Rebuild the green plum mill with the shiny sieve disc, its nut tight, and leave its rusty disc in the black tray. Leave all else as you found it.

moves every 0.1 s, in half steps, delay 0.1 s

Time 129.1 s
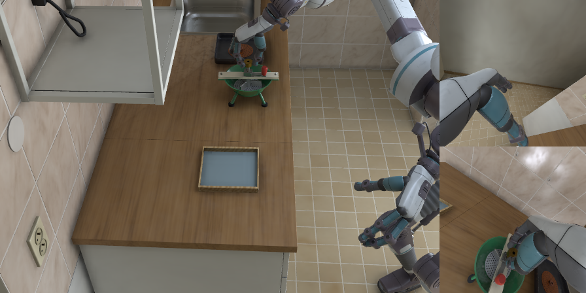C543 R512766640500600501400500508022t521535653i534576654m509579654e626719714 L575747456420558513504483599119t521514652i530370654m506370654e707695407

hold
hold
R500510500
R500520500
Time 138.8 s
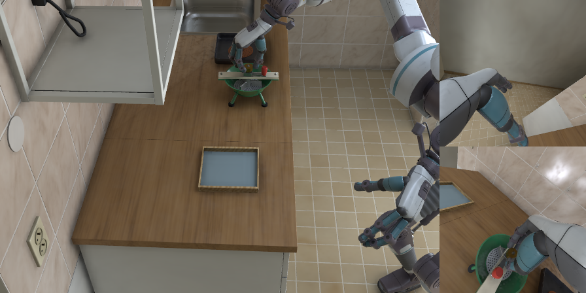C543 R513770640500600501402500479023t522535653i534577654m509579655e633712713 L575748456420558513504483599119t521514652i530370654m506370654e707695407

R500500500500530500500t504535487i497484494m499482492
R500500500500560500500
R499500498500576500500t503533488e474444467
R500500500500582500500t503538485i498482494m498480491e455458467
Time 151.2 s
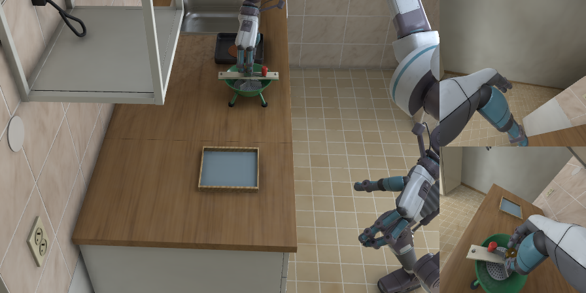C543 R513770640500600500468500405026t521534653i534579654m509580654e620678687 L575748456420558513504483599119t521514652i530370654m506370654e707695407

R499476498500496500500t500496500i500506500m500506500
R500472500500480500500t500492500i500510500m500509500
R500478500500458500500i500508500m500507500
R498490501500426500500t500497500m500503500
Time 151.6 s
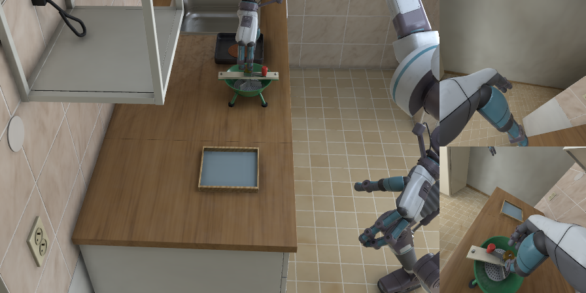C543 R513764640500600500488500401042t521527653i534589654m509589654e618680688 L575747455420558513504483598119t521514652i530370654m506370654e707695407

R498498501502398499500
R496502501501384497500
R498502501501384497500e395538470
R499502498501388497500e409510451
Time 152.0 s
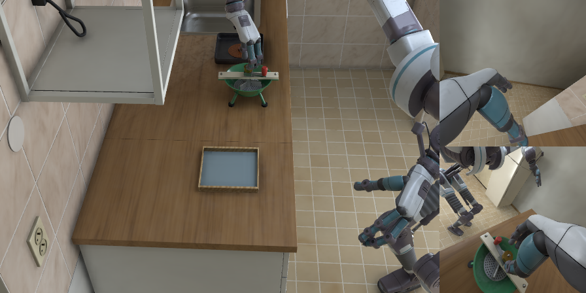C543 R512765641499600500555500417042t521527653i534589654m509589654e599692689 L575748456420559513504483599119t521514652i530370654m506370654e707695407

R501500497504392499500
R501500497504392499500
R500502500504388499500
R498502501503384497500
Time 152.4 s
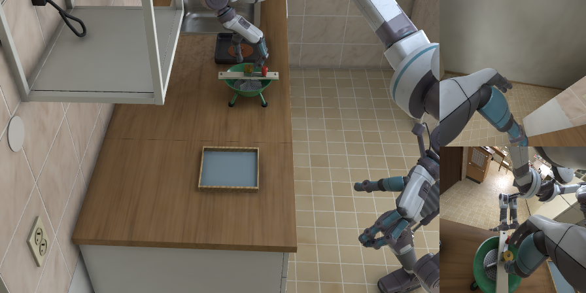C543 R513765641499600500600501490042t521527653i534589654m509589654e587693680 L575748456420558513504483599119t521514652i530370654m506370654e707695407

R499500498504382499500
R501500497502382499500e497488486
R501498497502386499500e519458476
R502498499503386501500e543422460
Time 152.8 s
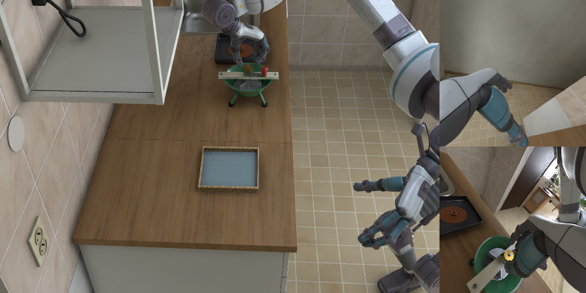C543 R512765640500600499581500559042t521527653i534589654m509589654e586690676 L575748456420558513504483599119t521514652i530370654m506370654e707695407

R502498499503384501500e557438487
R502496499503382501500
R501500502503382501500e573492547
R499502504501382502500e582504561
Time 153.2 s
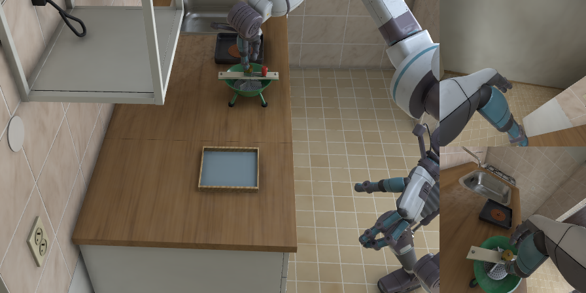C543 R512765640501600500511500599042t521527653i534589654m509589654e598682679 L575748455420558513504483598119t521514652i530370654m506370654e707696406

R502500499501384502500e588520573
R503500497501390502500e596516565
R501500497501396502500e603502547
R502498499499400503500e597522556
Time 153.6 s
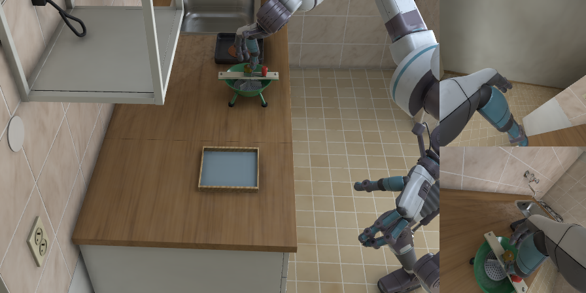C543 R512764640501600501431500572042t521527653i534589654m509589654e617684691 L575748456420558513504483598119t521514652i530370654m506370654e707696406

R502500499499402503500
R503502501499404503500
R501502502498408501500
R498500501498414501500
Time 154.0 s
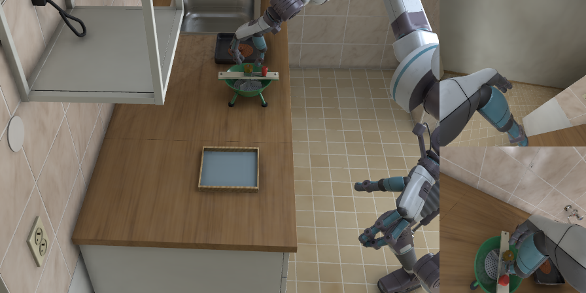C543 R513764641501600501402501521042t521527653i534589654m509589654e630699706 L575747456420558513504483598119t521514652i530370654m506370654e707696406

R499500496498418501500
R499500496499442503500
R498500501499474503500
hold
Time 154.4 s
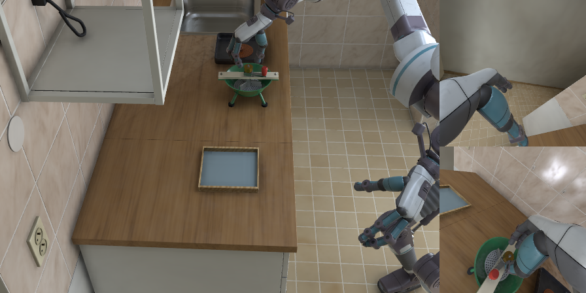C543 R512765640500600501402500480042t521527653i534589654m509589654e633712712 L575748456420558513504483598119t521514652i530370654m506370654e707695406

hold
R502516499t500501500m500499500
R500532500t500505500i500497500m500496500
R500532500t500508500i500494500m500493500
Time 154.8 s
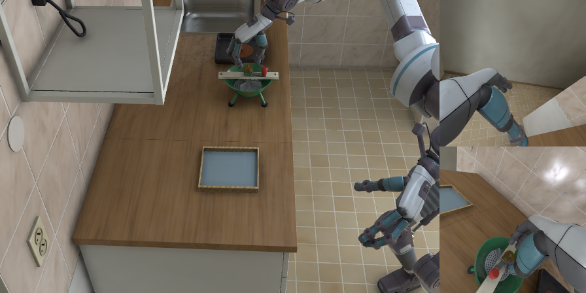C543 R513769640500600500402500480037t521530653i534587654m509586654e633712713 L575748456420558513504483598119t521514652i530370654m506370654e707695407

R500522500t500510500i500491500m500490500
Rt500510500i500490500m500489500
Rt500498500i500490500m500495500
Rt501508498i499499500m500496498
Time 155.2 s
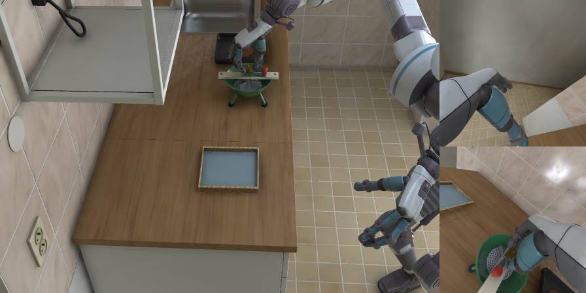C543 R513770640499600500402500480025t521534654i534578655m509580656e633712713 L575748456420558513504483599119t521514652i530370654m506370654e707695407

Rt503528490i498492496m499487493
R500502500499506498500t505545480i497484492m498479489
R500500500500532500500i498483493
R498500501500560500500t505546478i497481493m499477489
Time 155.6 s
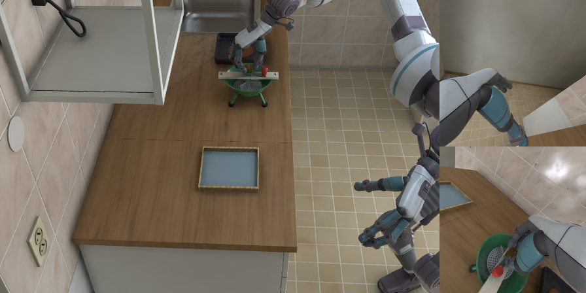C543 R513771640500600500400500495019t524538652i534576653m508579654e632710712 L575747456420558513504483599119t521514652i530370654m506370654e707695407

R498500501500576500500e470450468
R498500501500584500500t503544479i497482493e453460467
R499500503502586499500m499476488
R499500503502588499500
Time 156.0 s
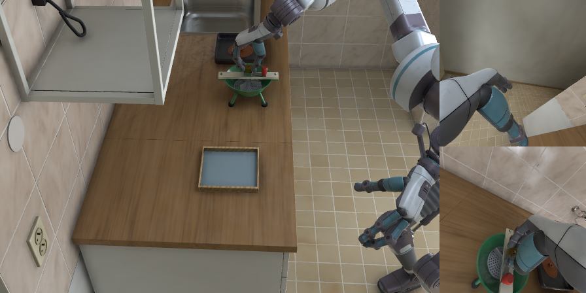C543 R513771640500600500411500545019t524538652i534576653m509579654e624700704 L575748456420558513504483599119t521514652i530370654m506370654e707695407

R499500503502588499500
R499500503500590500500
R499500503499594498500e422448425
R501500504499598498500
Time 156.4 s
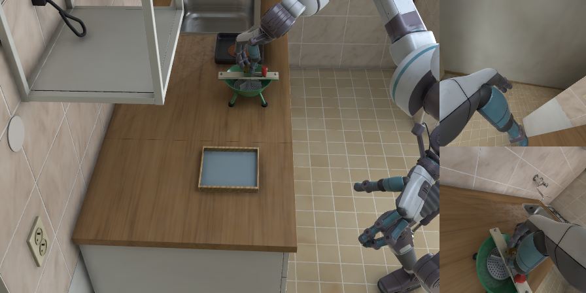C543 R512771640499600500457500590019t524538652i535576653m510579654e609688690 L575748455420558513504483599119t521514652i530370654m506370654e707695407

R501500504499602498500
R501500502501604497500
R503500501499606498500
R503500503500606500500t501545479i496484494
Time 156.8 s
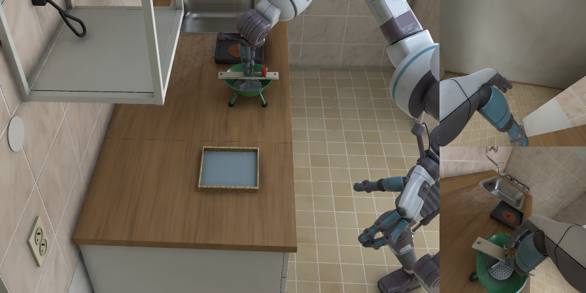C543 R512771640500600500529500596019t524538652i535576653m510579654e594680674 L575748455420558513504483599119t521514652i530370654m506370654e707695407

R503500503500606500500
R504500501499606498500
R504500501497606499500
R504500501497606499500e482502485
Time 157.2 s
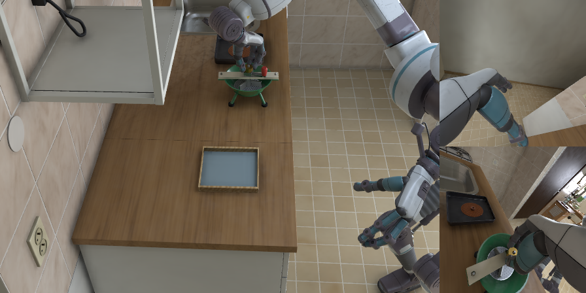C543 R512771641500600501587500549020t524538652i534576653m510579654e586680666 L575748456420558513504483599119t521514652i530370654m506370654e707695407

R504500499498606501500
R504500499498606501500
R503500497498606501500
R501500497498606501500
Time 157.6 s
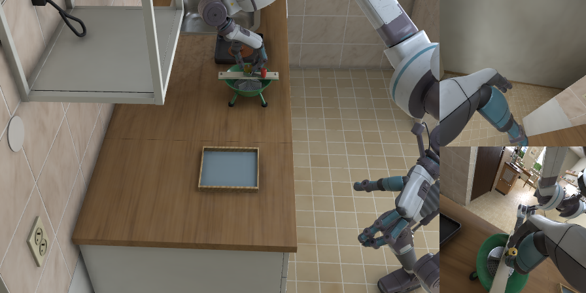C543 R512771641500600501597500475020t524538652i534576653m510579654e586680666 L575748456420558513504483599119t521514652i530370654m506370654e707695407

R501500497497606503500e548512560
R501500497497592503500t500540482i497486495m497477490
R500500500498552501500t500535485i498488496m497479491
R497500499500518500500t503540482i498487495m497478489
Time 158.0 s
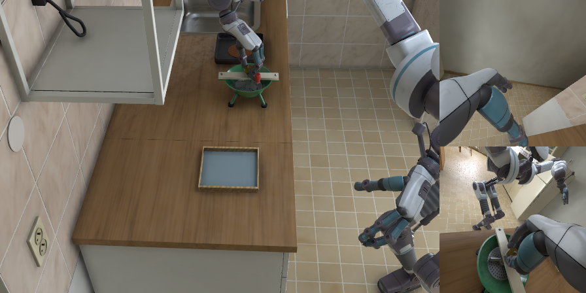C543 R513771641501600500566500425019t520538652i533575653m509581655e594681675 L576747456420558513504483599119t521514652i530370654m506370654e707695406

Rt505544479i498484494m498474487
Ri497485494m499473486
Rt505543480
hold
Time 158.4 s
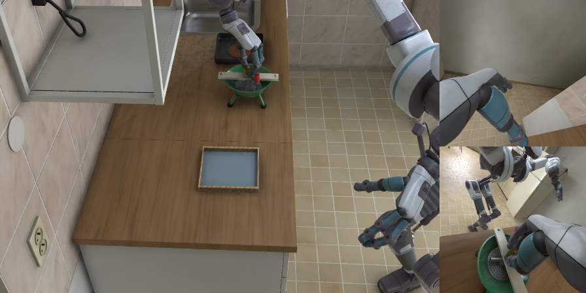C543 R513771640501600500565499424019t520539652i534574652m513582654e594681675 L575748456420558513504483599119t521514652i530370654m506370654e707695407

hold
hold
R498498501t502523492i498493498m496485495
Rt501500500i500500501m500499500
R498496501t500499500i500501500m501500500
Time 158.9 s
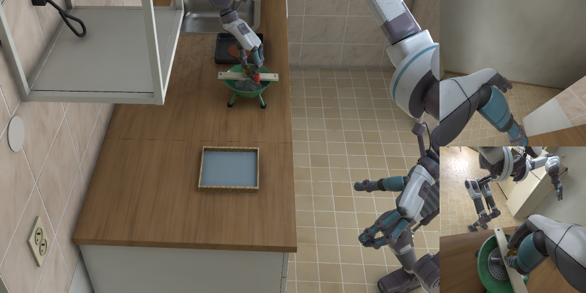C543 R513771640501600500565500424021t519538652i534575653m514583655e594681675 L575747456420558513504483599119t521514652i530370654m506370654e707695407

Rm501500500
Rt500500499i500501499m500500499
R498496501
R498484501t500495500i500504500m500503499
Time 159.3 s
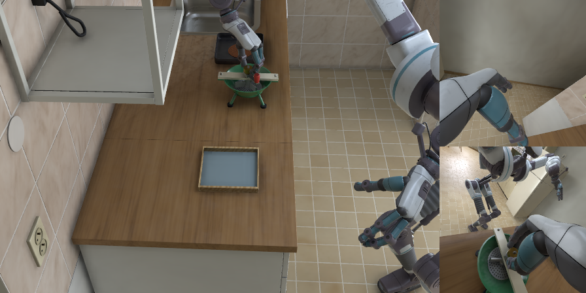C543 R513770640500600500565500424025t520536652i535577653m515585655e594681675 L575748456420558513504483599119t521514652i530370654m506370654e707695407

R500470500t501490501i500511501m499506499e508498504
R502452499t501488501i499517501m496510499e515508520
R506438500t501489501i499515501m496510500e518508523
R512426498t501490501i499512501m496509501
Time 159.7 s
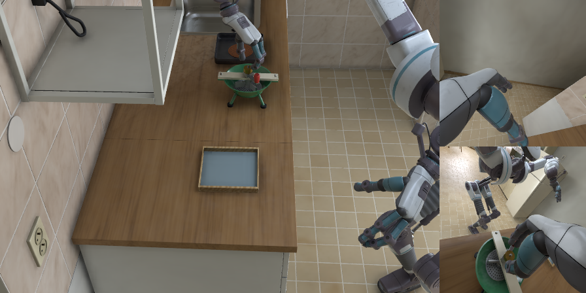C543 R513761640500600500565500424050t521524653i534594654m511595654e597681678 L575748455420558513504483598119t521514652i530370654m506370654e707695406

R522422497
R530426494i500502500m499502500e535482505
R533440493t500498500e534504526
R528462497m500499500e526510527
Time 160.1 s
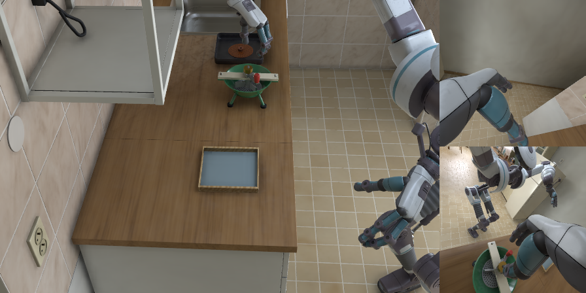C543 R518746639500600501565501424062t521517654i534599654m509600654e604679680 L575748455420558513504483598119t521514652i530370654m506370654e707695407

R521480499
R510492499
R503498497
hold
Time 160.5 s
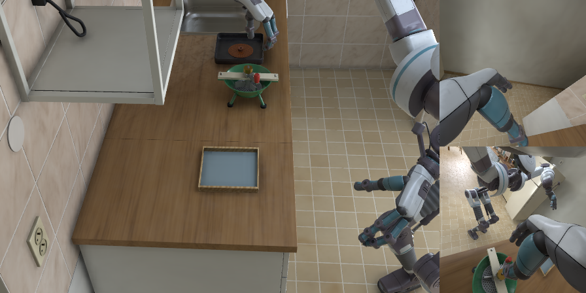C543 R521743639500600501565500424062t521517653i534599654m509599655e607679681 L575748456420558513504483599119t521514652i530370654m506370654e707695407

hold
hold
hold
hold
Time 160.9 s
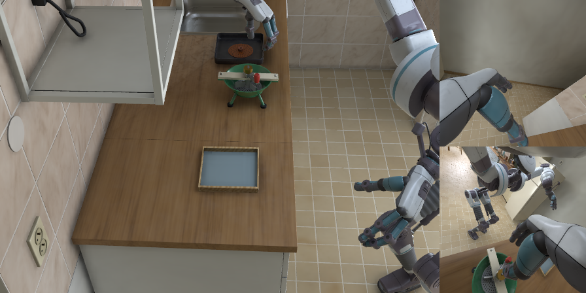C543 R521743639500600500565500424062t521517653i534599654m509599655e607679681 L575748456420558513504483599119t521514652i530370654m506370654e707695407

hold
hold
hold
hold
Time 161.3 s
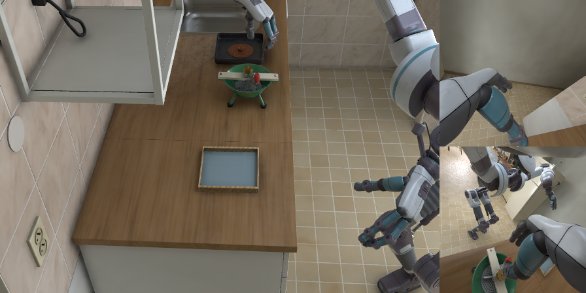C543 R521743639500600500565500424062t521517653i534599654m509599655e607679681 L575748456420558513504483599119t521514652i530370654m506370654e707695407

hold
hold
hold
hold
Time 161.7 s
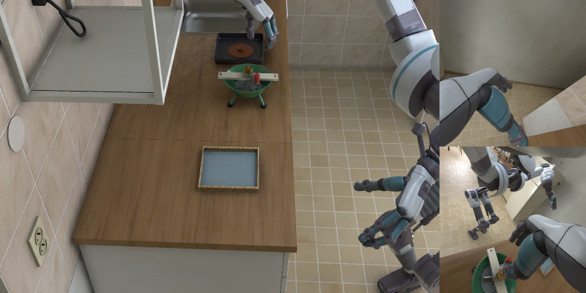C543 R521743639500600500565500424062t521517653i534599654m509599655e607679681 L575748456420558513504483599119t521514652i530370654m506370654e707695407

done
